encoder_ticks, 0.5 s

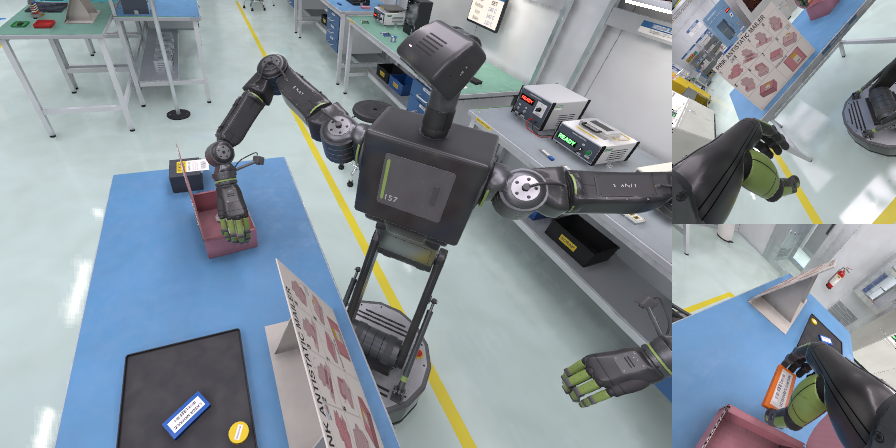R joints 65 121 -95 121 130 -43 -77, 217 -429 132, 1 1 -100, 64 77 1, 65, tips 15 7 124, 21 87 125, 4 87 125, -13 86 121, -28 83 109. L joints 51 113 -76 108 140 -55 -89, 261 465 160, 2 0 -100, -48 88 -1, 40, tips 15 -19 125, 21 -74 125, 4 -75 125, -12 -75 121, -28 -77 109. Torso joints 450. Base. Camera 787 94 855, -68 -28 -67, -44 90 8
2789,3427,971,3429,3527,1555,1174,65,15,7,124,21,87,125,4,87,125,-13,86,121,-28,83,109,2626,3335,1182,3272,3644,1418,1032,40,15,-19,125,21,-74,125,4,-75,125,-12,-75,121,-28,-77,109,450,0,0,2048

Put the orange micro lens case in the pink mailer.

2867,3491,889,3217,3620,1355,934,50,14,26,123,20,76,125,4,81,125,-13,84,121,-28,83,109,2626,3335,1183,3272,3644,1418,1033,40,15,-19,125,21,-73,126,4,-75,125,-12,-75,121,-27,-77,109,450,0,0,2048
